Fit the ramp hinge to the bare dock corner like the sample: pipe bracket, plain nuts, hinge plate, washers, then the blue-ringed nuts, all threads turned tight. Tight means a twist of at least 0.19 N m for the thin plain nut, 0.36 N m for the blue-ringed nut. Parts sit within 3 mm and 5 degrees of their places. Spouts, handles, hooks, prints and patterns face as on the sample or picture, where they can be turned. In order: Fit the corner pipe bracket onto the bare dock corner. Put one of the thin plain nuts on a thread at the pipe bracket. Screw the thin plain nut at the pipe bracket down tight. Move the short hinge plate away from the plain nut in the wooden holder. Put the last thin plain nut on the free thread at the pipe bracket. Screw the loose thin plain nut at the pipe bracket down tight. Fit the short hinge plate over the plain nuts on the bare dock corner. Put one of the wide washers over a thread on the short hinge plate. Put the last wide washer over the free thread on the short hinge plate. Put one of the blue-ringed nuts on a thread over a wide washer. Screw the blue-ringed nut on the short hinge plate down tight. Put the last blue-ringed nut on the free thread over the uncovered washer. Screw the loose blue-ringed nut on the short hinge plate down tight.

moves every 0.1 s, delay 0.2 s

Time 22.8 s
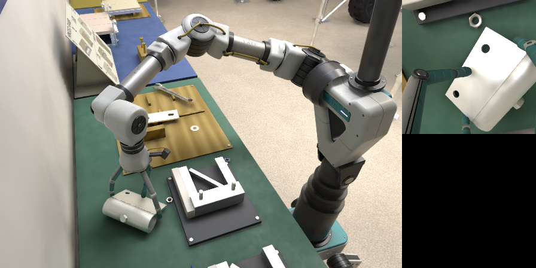C541 R457676380499600498461498408104t500498698i578538702m422538702e498585459

R502475499
R502474499
R502478499
R501486500
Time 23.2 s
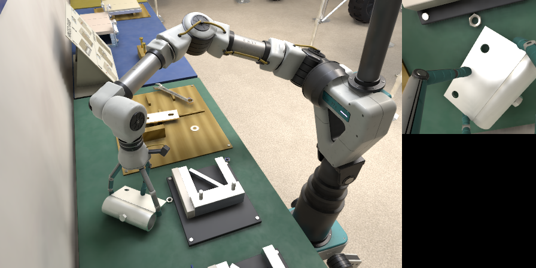C541 R457671380499600498461498408104t500498698i578538702m422538702e499582459

hold
hold
hold
hold
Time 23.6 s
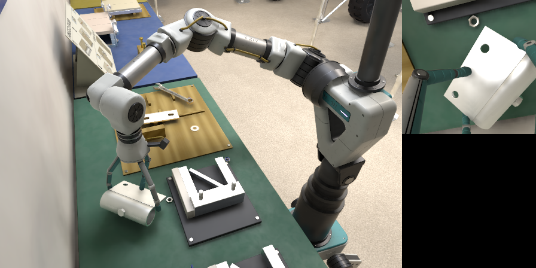C541 R457667380500600499461499408104t500498698i578538702m422538702e500581459

R502494499
R503489499
R504482499
R506477499
R509468498
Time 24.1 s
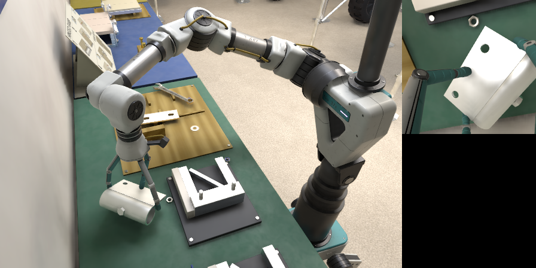C541 R457664380499600499461498408104t500498698i578538702m422538702e500579459

R514461497501498500500e508481496
R524456494504493499500
R536458491508486497500
R547468487511481496500
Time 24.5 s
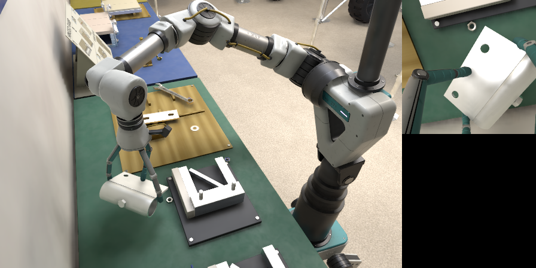C541 R461652379500600500464500407104t500498698i578538702m422538702e503573459

R554479486514478497500
R559490485515476498500
R561495485515476498500
R562498485514477499500
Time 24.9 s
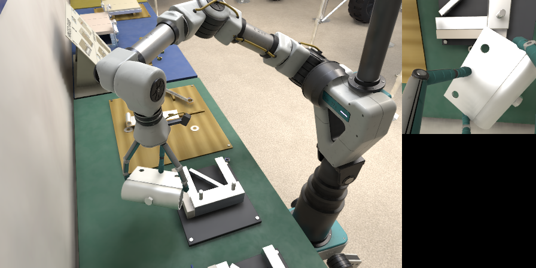C541 R479644376501599515488516402104t500498698i578538702m422538702e508566449

R562500486514479500500
R562501487512481501500
R560503487511483502500
R551507490510485502500
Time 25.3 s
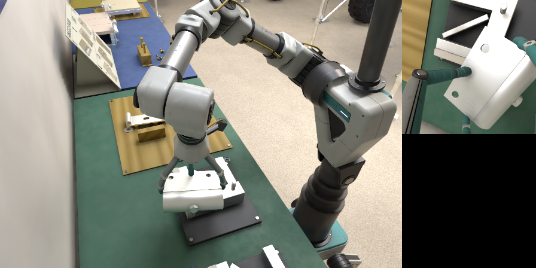C541 R500644372495595532514532406104t500498698i578538702m422538702e513561438

R540509491508486502500
R527510494506490501500
R517509496503494500500
R509506498
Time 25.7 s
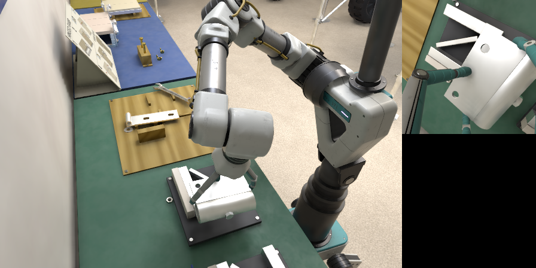C541 R514647370486591540528542414105t500498698i578539702m422538702e518559428

hold
hold
R502499500500500500500
hold
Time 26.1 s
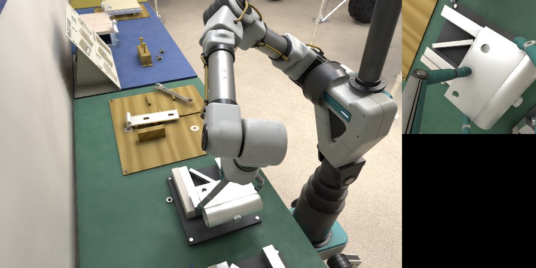C541 R516649370485590541530543415105t500498698i578539702m422538702e519560426

hold
R501498499
R500500501
R499502506
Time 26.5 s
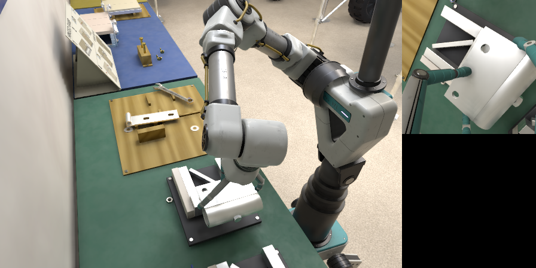C541 R516649370485590541530543415105t500498698i578539702m422538702e519560426

R497507511
R496510515501500500500e495501509
R496511514
R498510510
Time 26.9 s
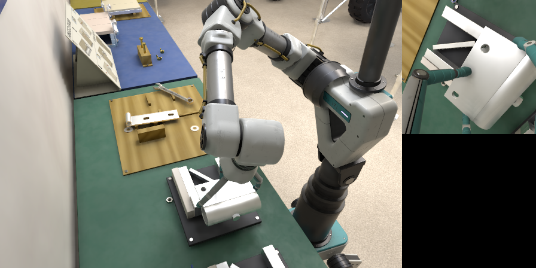C541 R515651373485590541530544415105t500498698i578539702m422538702e517560429

R500507504
hold
R501500499
hold
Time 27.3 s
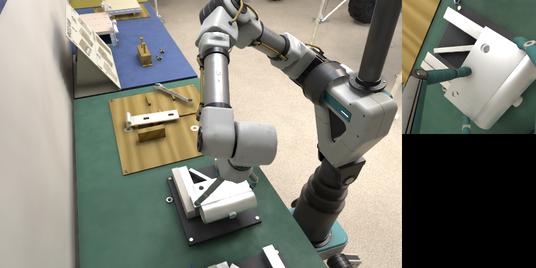C541 R514654376485590542530544416105t500498698i578539702m422538702e516561430

hold
R501501499
R502503499
R502505499
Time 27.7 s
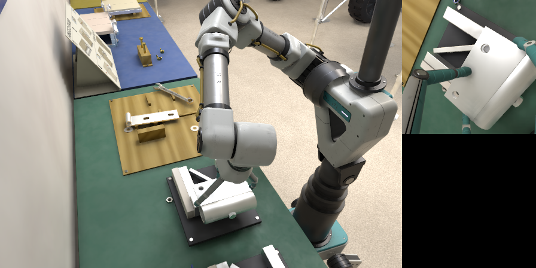C541 R514654376485590542530544416105t500498698i578539702m422538702e516561430

R502506499
R501506499
R501505500
R501503500
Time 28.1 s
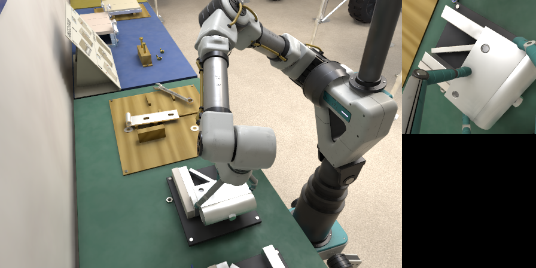C541 R514657376485590542530544416105t500498698i578539702m422538702e516562429

hold
hold
hold
R502503499
R502507499
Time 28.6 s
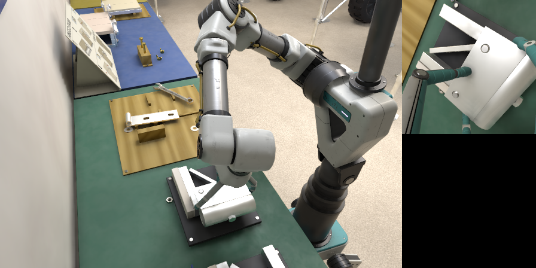C541 R514658376485590542530544416105t500498698i578539702m422538702e515562429

R502512499
R501513499
R501512500
R501510500
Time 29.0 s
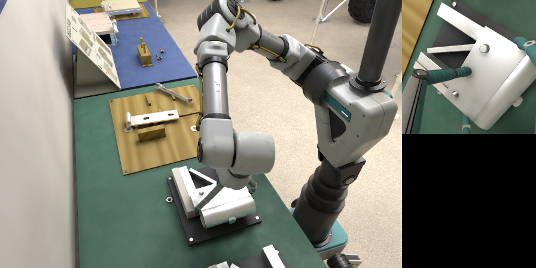C541 R514661376485590542530544416105t500498698i578539702m422538702e515564428

R501506500
hold
hold
R501500499i482496504m518496504
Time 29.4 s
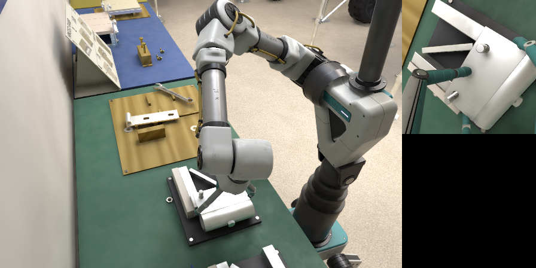C541 R514665376485590542530544416105t500498698i578538702m422538702e514565428

Ri494499502m506499502
Rt500499500i500501500m500501500
R501499499i501501500m499501500
R501497499t500498501
R502494500t500497501
R502488500t500478504i500504500m499503500
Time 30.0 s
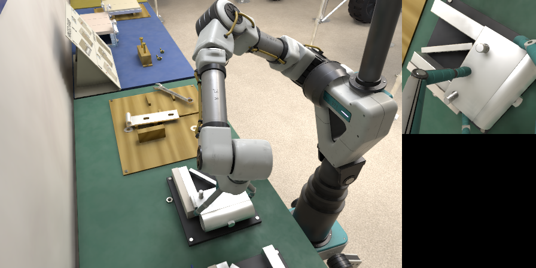C541 R514665376486590542530544416109t500497698i581539701m419539701e514566428

R502481500t500455504i502507499m498507499
R501474499t500443502i502507498m498508498
R501469499t500446499
R501470499t500460498i501502499m499502499
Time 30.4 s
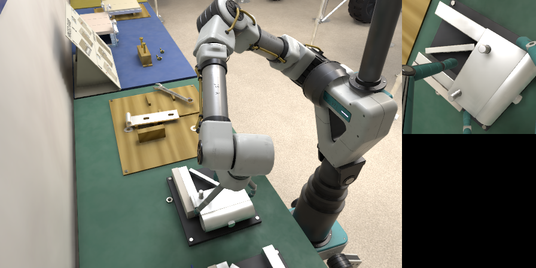C541 R514659376486590542530544415146t500450703i582546701m418546701e515563429

R501474499t500473498
R501484499t500486498i501501500
Rt500494499
Rt500498499
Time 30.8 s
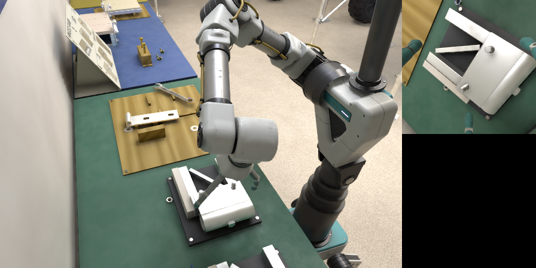C541 R514650376486590542530544415175t500406700i583548700m417548700e517559431

hold
R502499500
R501499500
R495499500
R488499501500499500500
R479499502498494499500
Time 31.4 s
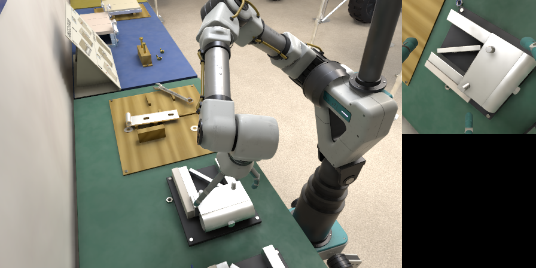C541 R514650376485590542530544416175t500404699i584548700m417548700e517559431

R473498504494486497500
R472498505489472494500
R475497507486459491500
R478497507486450489500
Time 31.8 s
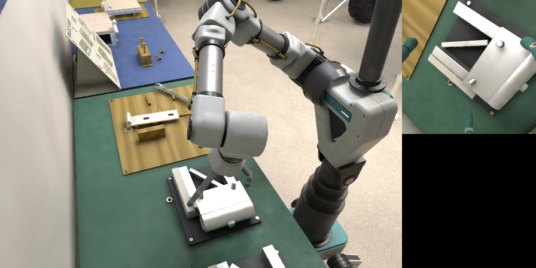C541 R506650376484592537540540417175t500404699i584548700m417548700e513560439

R480498506488446488500
R481499504491445488500
R481499503495445489500e484529538
R481499502497445490500e487527529
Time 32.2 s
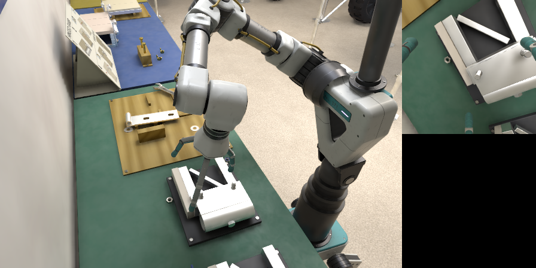C541 R498650377483598511584520450175t500404699i584548700m417548700e506567459

R480499502499445492500
R480499502500445493500
R481500502500444495500
R481501502500444496500
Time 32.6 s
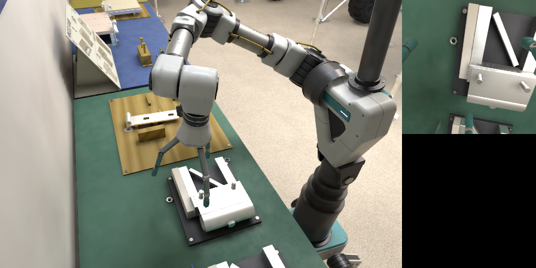C541 R491650377493600499599507513175t500404699i584548700m417548700e502576467

R482501501500444497500
R484501501499445498500
R485502501498445498500
R486503501497445498500e495516500
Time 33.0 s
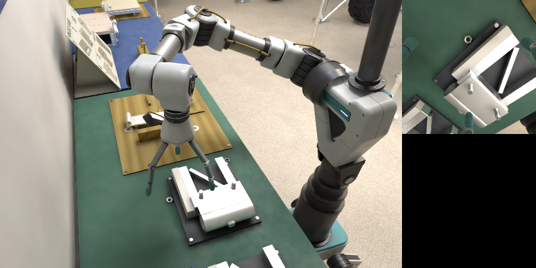C541 R485651378500600496569503572175t500404699i584548700m417548700e499583468

R486503501496444497500
R487504500496444495500
R487505500496444493500
R487507499497445491500
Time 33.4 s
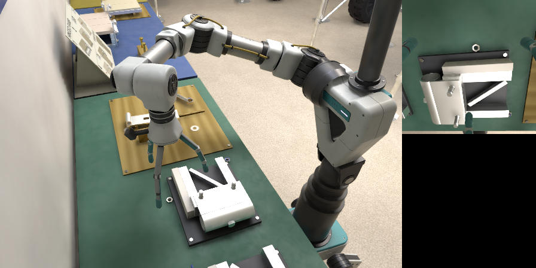C541 R480652378507600495510505599175t500404699i584548700m417548700e497589467

R489507498498446490500
R491508498499451490500
R493508498500459491500
R494510499500473494500
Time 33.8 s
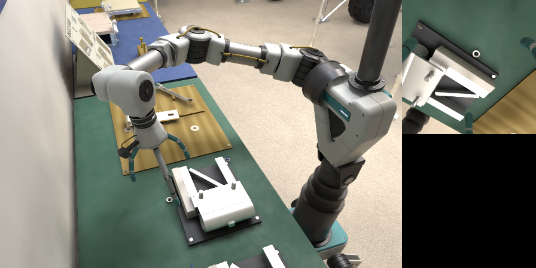C541 R476654378520598500448511585175t500404699i584548700m417548700e496595458

R495511499500486497500
R497508500500495499500
hold
R501501500
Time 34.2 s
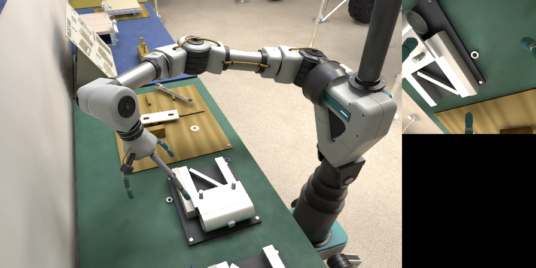C541 R474658378526596507426516565175t500404699i584548700m417548700e496598452

hold
hold
hold
hold
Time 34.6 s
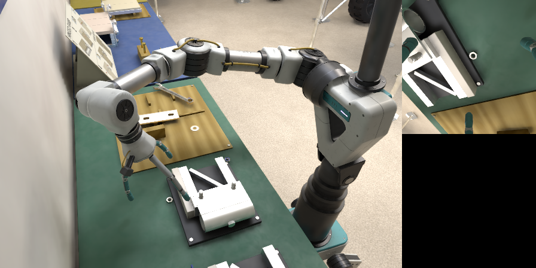C541 R473659379527596508425516565175t500404699i584548700m417548700e496599452

Rt500509504i495498502m504498502
Rt500550514i479490509m523486510
Rt500596511i450476514m552469515
Rt500627488i426464511m567460510
Rt500620459i441471504m554468503
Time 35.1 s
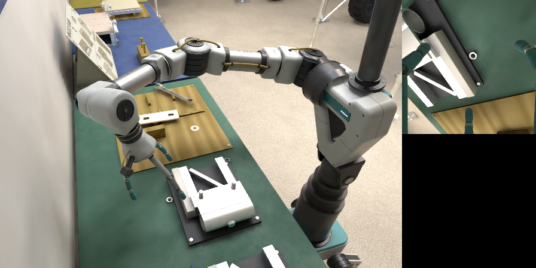C541 R473659379526596508425516565107t500459714i561537709m441533710e496599452

Rt500569466i470485500m528483499
Rt500524483i487493498
Rt500498501i494497498m503499499
Rt500479513i494494490m506497490
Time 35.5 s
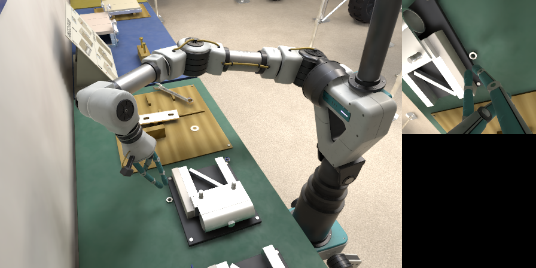C541 R473659379526596507425516565048t500574677i504509714m493502714e496598452

Rt500455520i504497466m500502466
Rt500440517i511500442m493508443
Rt500453510i513501450m491510447
Rt500474503m489510472
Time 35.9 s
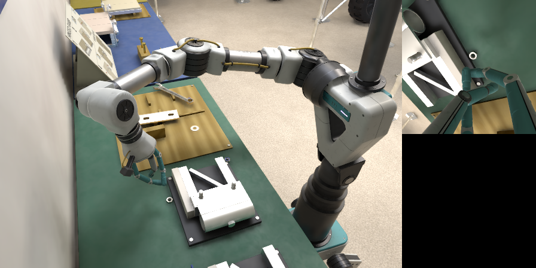C541 R473659379526596507425516565014t500531696i504505680m498497676e496598452

Rt500490501i504503493m496506489
Rt500494500i503502494m496503497
Ri502501494
R502501500
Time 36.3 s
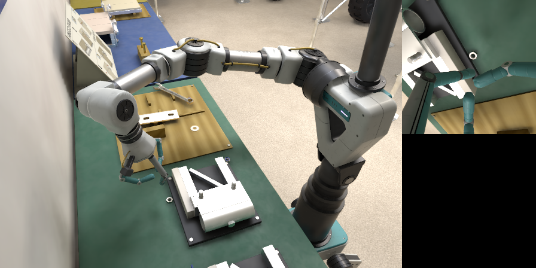C541 R473659379526596507425516565011t500505699i513508651m487508647e496598452

R503507500
R504515500
R506522501
R507527501
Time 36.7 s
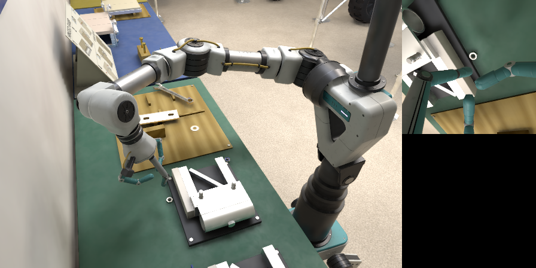C541 R474661379526596508425516565009t500500700i514508646m486508646e495600453

R508529502
R507530501
R506528501e498513503
R505524501
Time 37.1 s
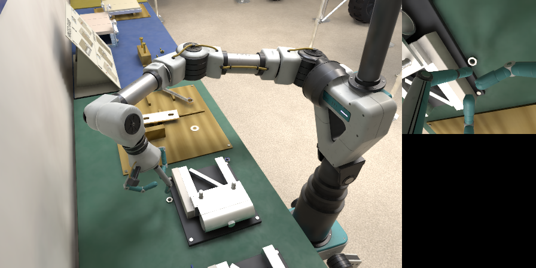C541 R476671379526596508425515565009t500500700i514508646m486508646e495605455

R504517500
R502510500
hold
hold
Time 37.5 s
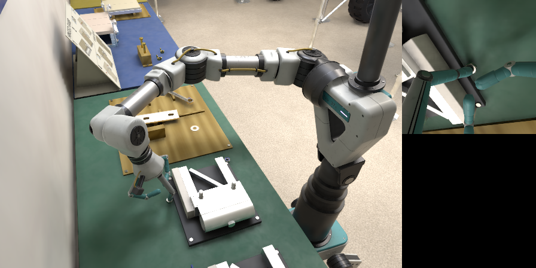C541 R477679380526596508425515565009t500500700i514508646m486508646e494608456

hold
R497499498
R491500497
R485500495
R481499495
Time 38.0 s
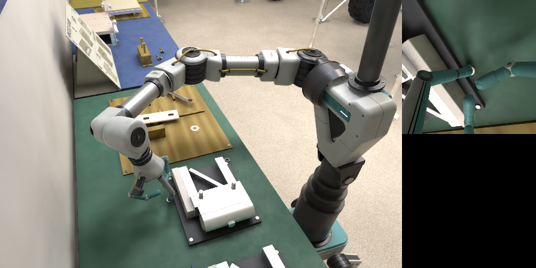C541 R476679380526596507425516565009t500500700i514508646m486508646e494608455

R479499494
R478499495
R481499495
R484499496
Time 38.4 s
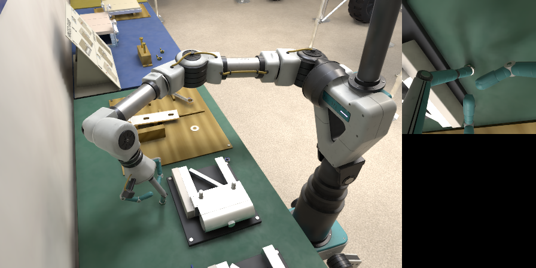C541 R469679378527596508425516565009t500500700i514508646m486508646e495608449

R491495497
R497490499500500502500t500500499
R503482500498500511500
R506477501495500520500
